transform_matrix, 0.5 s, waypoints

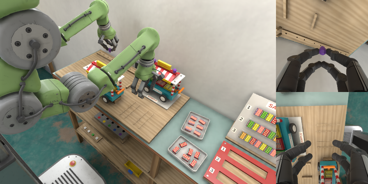R 463 -221 168, 0 1 -100, -100 -3 0, 51, tips 19 -33 146, 18 33 147, -18 34 147, -18 -33 147. L 589 134 196, 32 14 -94, -40 92 0, 13, tips 18 15 146, 18 -13 146, -18 -7 146, -18 5 146. Base. Camera -24 -585 732, 56 46 -69, 66 -75 4
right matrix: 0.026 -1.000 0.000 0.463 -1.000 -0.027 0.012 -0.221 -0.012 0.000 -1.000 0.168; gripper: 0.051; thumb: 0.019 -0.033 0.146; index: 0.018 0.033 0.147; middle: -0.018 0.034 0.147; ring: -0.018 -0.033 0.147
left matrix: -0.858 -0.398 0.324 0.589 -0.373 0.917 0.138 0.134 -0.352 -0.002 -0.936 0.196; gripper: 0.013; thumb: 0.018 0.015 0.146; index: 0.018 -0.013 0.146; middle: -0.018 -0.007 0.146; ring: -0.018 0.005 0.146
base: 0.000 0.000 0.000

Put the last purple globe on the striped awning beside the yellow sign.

right matrix: 0.027 -1.000 0.001 0.463 -1.000 -0.027 0.012 -0.221 -0.011 -0.001 -1.000 0.168; middle: -0.018 0.033 0.147
left matrix: -0.715 -0.649 0.262 0.475 -0.608 0.761 0.227 0.101 -0.347 0.003 -0.938 0.241; gripper: 0.000; thumb: 0.018 0.008 0.144; index: 0.018 -0.003 0.141; middle: -0.018 0.004 0.141; ring: -0.018 -0.006 0.141
